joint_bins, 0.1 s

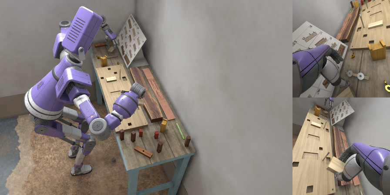R joints 89 80 -41 119 107 -72 -23, 433 -260 975, 0 0 -100, 51 86 0, 34, tips 15 21 124, 24 71 125, 7 71 125, -10 43 56. L joints 9 86 25 84 119 -72 -62, 438 480 897, 0 -1 -100, -65 76 -1, 62, tips 15 -8 125, 24 -86 125, 6 -85 125, -10 -40 66. Torso joints 343. Base. Camera 56 -1259 2107, 28 64 -72, 94 -33 7

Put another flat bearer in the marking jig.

130 123 128 135 131 125 126 52 128 128 128 128 128 128 128 128 128 128 128 128 110 140 125 111 152 139 113 165 128 128 128 128 128 128 128 128 128 128 128 128 127 128 128 128
